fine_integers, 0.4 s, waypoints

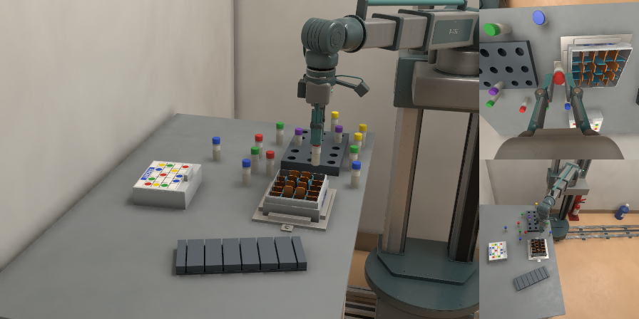R 631 -359 135, 0 0 -100, 100 -3 0, 19. Base. Camera 1866 -237 635, -88 -22 -41, -24 97 0
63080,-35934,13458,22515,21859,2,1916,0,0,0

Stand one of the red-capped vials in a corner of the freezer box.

73956,-40867,16729,22529,21870,0,1498,-4,1,0
